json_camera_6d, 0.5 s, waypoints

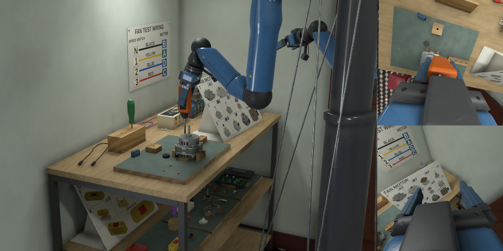R 422 -347 2233, -43 17 89, 88 -13 46, 94. L -17 -97 1983, -29 88 38, 37 -27 89, 46. Base. Camera 713, 0 -96 -29
{"right": {"position": [0.422, -0.347, 2.233], "rotation": [-0.198, -0.976, 0.093, 0.880, -0.135, 0.455], "gripper": 0.094}, "left": {"position": [-0.017, -0.097, 1.983], "rotation": [-0.881, -0.399, 0.252, 0.375, -0.266, 0.888], "gripper": 0.046}, "base": [0.000, 0.000, 0.000]}

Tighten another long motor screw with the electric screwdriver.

{"right": {"position": [0.423, -0.347, 2.232], "rotation": [-0.196, -0.976, 0.093, 0.880, -0.134, 0.455], "gripper": 0.094}, "left": {"position": [-0.016, -0.109, 1.979], "rotation": [-0.880, -0.404, 0.251, 0.376, -0.266, 0.888], "gripper": 0.036}, "base": [0.000, 0.000, 0.000]}
